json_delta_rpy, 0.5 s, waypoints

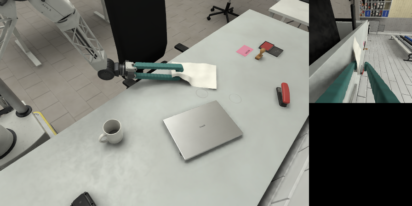R 494 980 804, 60 79 -14, 9 11 99, 40. Camera 942 306 1535, -41 45 -79, 70 71 4

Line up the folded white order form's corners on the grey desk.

{"arm": {"position": {"x": 0.8, "y": -0.5, "z": 0.0}, "rotation": {"roll": -0.3, "pitch": -0.1, "yaw": -0.1}, "grip": 0.00}}
